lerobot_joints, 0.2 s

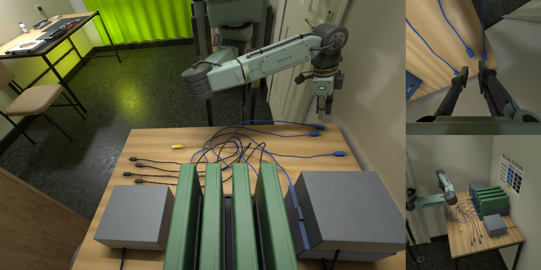R joints 32 98 -71 126 98 -90 43, 574 244 108, 16 20 -97, -80 60 0, 21. Torso joints 588. Camera 1054 -142 592, -67 -5 -74, 5 99 -11
{"j1.pos": 31.8, "j2.pos": 98.0, "j3.pos": -70.6, "j4.pos": 125.9, "j5.pos": 97.5, "j6.pos": -90.0, "j7.pos": 43.2, "grip.pos": 17, "t1.pos": 587.8}

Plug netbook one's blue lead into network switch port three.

{"j1.pos": 29.2, "j2.pos": 97.4, "j3.pos": -70.1, "j4.pos": 126.6, "j5.pos": 98.5, "j6.pos": -89.8, "j7.pos": 40.6, "grip.pos": 17, "t1.pos": 587.9}
